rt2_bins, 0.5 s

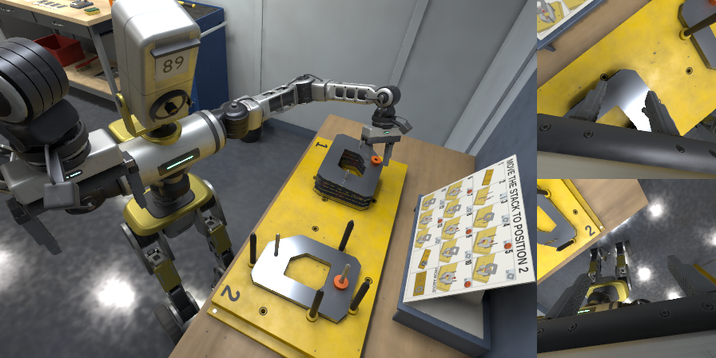R 332 -229 465, 0 0 -100, 0 -100 0, 110. L 397 527 183, 29 -22 -93, -49 -87 6, 55. Base. Camera 675 -241 814, -50 50 -70, 68 73 4

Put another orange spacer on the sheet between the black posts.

0 128 128 128 128 128 128 0 93 209 110 127 132 114 127 128 128 128
